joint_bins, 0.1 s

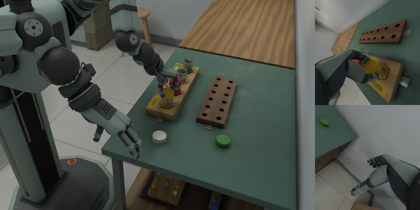R joints 152 50 46 117 62 -4 -29, 491 -265 231, 0 0 -100, 100 0 0, 81, tips 13 -10 103, 18 89 104, 3 90 105, -11 90 102. L joints 136 -7 34 113 59 -15 69, 465 160 90, 1 0 -100, -48 -88 -1, 39, tips 14 -13 105, 20 -65 105, 5 -64 105, -9 -36 47. Torso joints 668. Base. Camera 713 -635 667, -27 75 -61, 93 36 3

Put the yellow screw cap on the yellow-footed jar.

128 128 128 128 128 128 128 255 128 128 128 128 128 128 128 128 128 128 128 128 134 138 120 142 109 155 93 77 128 128 128 128 128 128 128 128 128 128 128 128 128 128 128 128
